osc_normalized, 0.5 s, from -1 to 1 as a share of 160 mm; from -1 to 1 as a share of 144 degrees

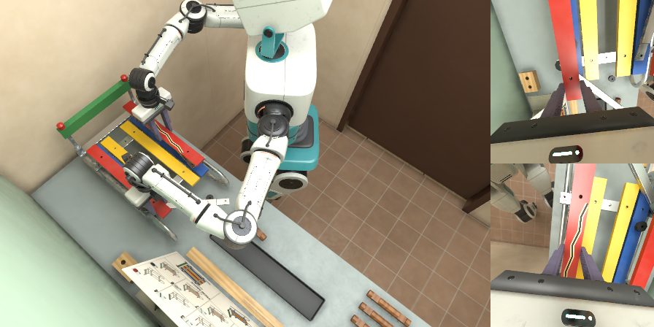R 427 147 188, -7 5 -100, 59 81 0, 39. L 396 420 184, 1 1 -100, -57 -82 -2, 39. Base. Camera 102 820 1255, 2 -47 -88, -100 -7 2

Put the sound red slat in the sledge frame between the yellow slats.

[0.000, 0.000, 0.000, 0.000, 0.000, 0.000, 0.70, -0.248, -0.524, -0.020, 0.000, 0.000, 0.000, 0.61, 0.000, 0.000, 0.000]
